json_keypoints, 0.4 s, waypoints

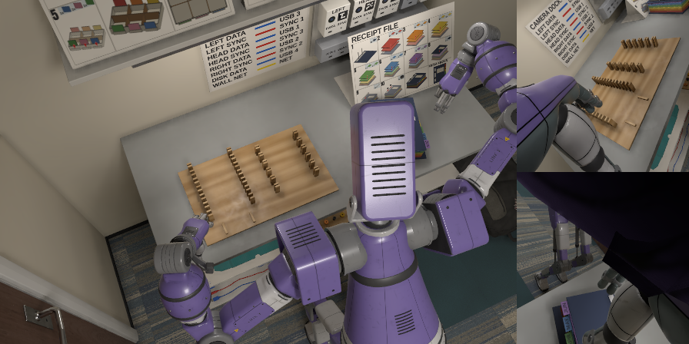R 439 -440 239, 0 0 -100, -50 87 0, 60, tips 15 9 124, 24 84 125, 7 84 125, -10 40 66. L 240 420 255, 0 0 -100, -86 51 0, 96, tips 15 12 123, 21 -106 124, 4 -106 125, -13 -107 122. Base. Camera -198 367 1432, 45 -12 -89, -32 -95 -4
{"right": {"points": [439.3, -439.9, 358.6, 459.5, -474.9, 238.6, 419.3, -405.2, 238.5], "thumb": [15.1, 9.0, 124.2], "index": [23.9, 84.4, 125.1], "middle": [6.5, 84.5, 125.4], "ring": [-10.1, 39.9, 65.9]}, "left": {"points": [240.3, 420.6, 375.0, 190.1, 449.8, 255.0, 290.3, 391.2, 255.0], "thumb": [15.1, 12.0, 123.1], "index": [21.1, -105.7, 124.2], "middle": [4.0, -106.2, 125.3], "ring": [-12.5, -106.9, 121.5]}, "base": [0.0, 0.0, 0.000]}

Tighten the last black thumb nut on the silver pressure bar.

{"done": true}
